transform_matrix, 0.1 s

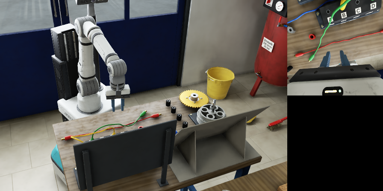R 474 -92 113, 1 -2 -100, -51 -86 1, 31. Base. Camera 1393 -790 1030, -59 55 -59, 67 74 3
matrix: 0.862 -0.506 0.013 0.474 -0.506 -0.863 -0.018 -0.092 0.021 0.009 -1.000 0.113; gripper: 0.031
base: 0.000 0.000 0.000

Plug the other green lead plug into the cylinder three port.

matrix: 0.791 -0.606 -0.076 0.479 -0.604 -0.795 0.060 -0.059 -0.097 -0.001 -0.995 0.107
